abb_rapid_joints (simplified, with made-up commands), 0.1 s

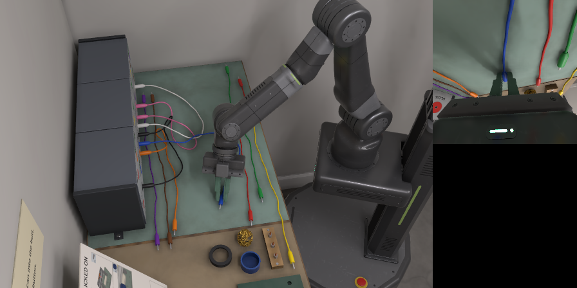R joints -39 31 91 35 46 -78, 425 341 15, -4 49 -87, -100 -8 0, 10. Torso joints 358. Base. Camera 263 1071 1130, 15 -63 -77, -97 -22 -1
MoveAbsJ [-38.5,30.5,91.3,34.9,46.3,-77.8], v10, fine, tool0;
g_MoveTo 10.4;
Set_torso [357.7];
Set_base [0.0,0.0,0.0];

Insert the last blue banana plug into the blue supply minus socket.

MoveAbsJ [-38.2,29.6,91.4,34.8,46.7,-77.0], v40, fine, tool0;
g_MoveTo 0.2;
